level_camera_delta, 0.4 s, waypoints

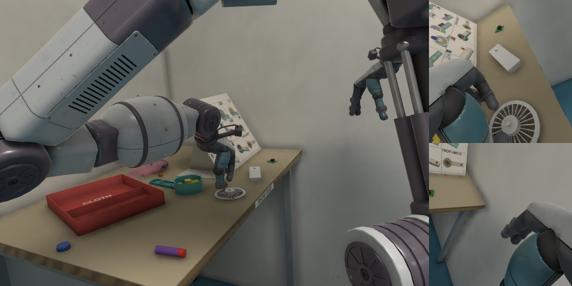R 497 170 1063, 0 100 0, -22 0 98, 119, tips 21 -14 152, 30 130 154, 6 130 155. L 7 324 905, 0 100 1, -29 1 -96, 23, tips 24 -28 133, 25 -89 136, 9 -55 93. Base. Camera 358, -2 21 98, 100 8 0

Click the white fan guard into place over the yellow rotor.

Rt500500500i500500500m500500500 L503526502500500500501t500501500i500501500m500500500 B500500500
